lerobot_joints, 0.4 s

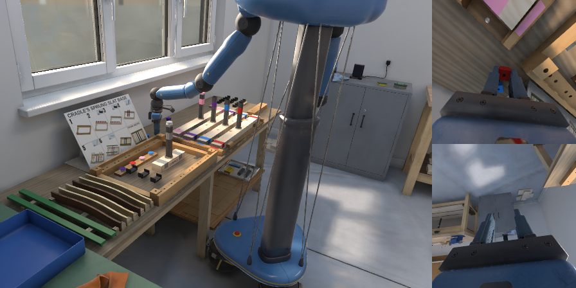R joints 40 1 140 0 -106 1, 386 -473 363, 44 -38 -81, 65 76 0, 44. L joints 45 28 47 0 -75 31, 432 571 36, 0 0 -100, -97 24 0, 25. Torso joints 790. Base. Camera -1358 804 790, 86 -29 -41, -29 -96 7
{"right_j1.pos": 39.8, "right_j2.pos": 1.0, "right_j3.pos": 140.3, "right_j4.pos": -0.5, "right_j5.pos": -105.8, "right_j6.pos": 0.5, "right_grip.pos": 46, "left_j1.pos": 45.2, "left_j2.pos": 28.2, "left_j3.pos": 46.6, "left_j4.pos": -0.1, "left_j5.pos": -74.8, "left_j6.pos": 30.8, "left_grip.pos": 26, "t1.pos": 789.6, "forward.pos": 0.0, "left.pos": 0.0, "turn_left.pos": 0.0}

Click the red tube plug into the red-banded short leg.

{"right_j1.pos": 39.9, "right_j2.pos": 1.0, "right_j3.pos": 140.4, "right_j4.pos": -0.4, "right_j5.pos": -105.8, "right_j6.pos": 0.5, "right_grip.pos": 46, "left_j1.pos": 36.6, "left_j2.pos": 17.4, "left_j3.pos": 72.1, "left_j4.pos": 0.1, "left_j5.pos": -89.7, "left_j6.pos": 24.2, "left_grip.pos": 0, "t1.pos": 789.6, "forward.pos": 0.0, "left.pos": 0.0, "turn_left.pos": 0.0}
